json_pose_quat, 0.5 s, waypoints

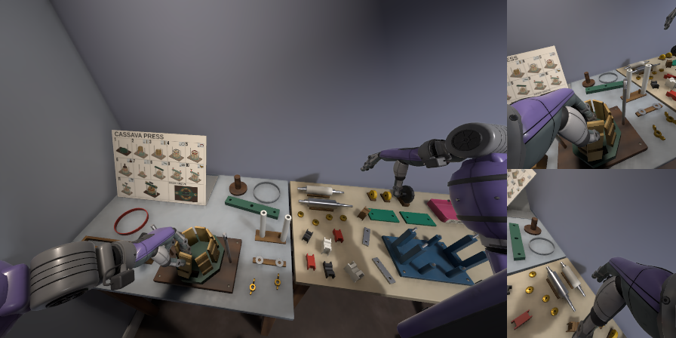R 387 -512 239, 0 0 -100, 100 0 0, 96, tips 15 -12 123, 21 106 124, 4 106 125, -13 107 122. L 370 96 146, -15 -34 -93, -91 40 0, 6, tips 16 -36 125, 24 -56 126, 6 -58 125, -10 -40 65. Base. Camera 139 -25 605, 73 -22 -65, -29 -96 0
{"right": {"position": [0.387, -0.512, 0.239], "rotation": [0.000, -0.707, -0.707, 0.000], "gripper": 0.096, "thumb": [0.015, -0.012, 0.123], "index": [0.021, 0.106, 0.124], "middle": [0.004, 0.106, 0.125], "ring": [-0.013, 0.107, 0.122]}, "left": {"position": [0.370, 0.096, 0.146], "rotation": [0.160, 0.536, -0.823, 0.103], "gripper": 0.006, "thumb": [0.016, -0.036, 0.125], "index": [0.024, -0.056, 0.126], "middle": [0.006, -0.058, 0.125], "ring": [-0.010, -0.040, 0.065]}, "base": [0.000, 0.000, 0.000]}

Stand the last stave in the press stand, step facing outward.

{"left": {"position": [0.371, 0.097, 0.143], "rotation": [0.209, 0.524, -0.811, 0.156], "gripper": 0.003, "thumb": [0.015, -0.038, 0.124], "index": [0.023, -0.055, 0.125], "middle": [0.006, -0.057, 0.125], "ring": [-0.010, -0.041, 0.065]}}
